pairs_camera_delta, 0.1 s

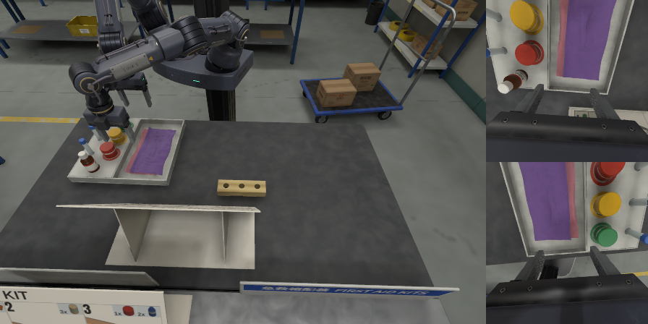R -412 -231 925, 0 63 77, -100 -4 3, 80. L -420 -80 802, -1 63 77, 100 4 -2, 80. Base. Camera 747, 1 -63 -77

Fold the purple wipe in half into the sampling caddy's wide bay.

R: position x=+0 y=+0 z=+0 | L: position x=+1 y=+0 z=+0 rotation rx=+0.0 ry=+0.0 rz=-0.1 | base forward=+0 left=+0 turn_left=+0.0
